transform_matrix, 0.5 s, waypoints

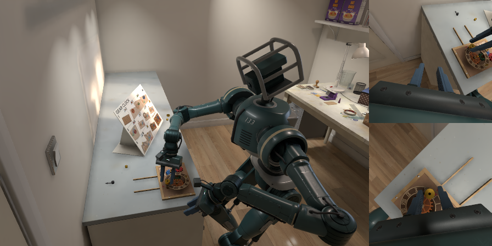R 478 41 57, 17 28 -95, 87 -49 1, 36. L 428 270 115, 58 -34 -74, -51 -86 0, 32. Base. Camera 595 893 836, -19 -85 -49, -98 21 2
right matrix: 0.465 0.869 0.167 0.478 0.823 -0.494 0.281 0.041 0.327 0.006 -0.945 0.057; gripper: 0.036
left matrix: 0.638 -0.507 0.580 0.428 -0.375 -0.862 -0.341 0.270 0.672 0.000 -0.740 0.115; gripper: 0.032
base: 0.000 0.000 0.000

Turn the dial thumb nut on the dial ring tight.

right matrix: 0.498 0.867 0.017 0.478 0.867 -0.498 0.014 0.041 0.021 0.008 -1.000 0.056
left matrix: 0.638 -0.507 0.580 0.428 -0.375 -0.862 -0.341 0.270 0.673 0.000 -0.740 0.115
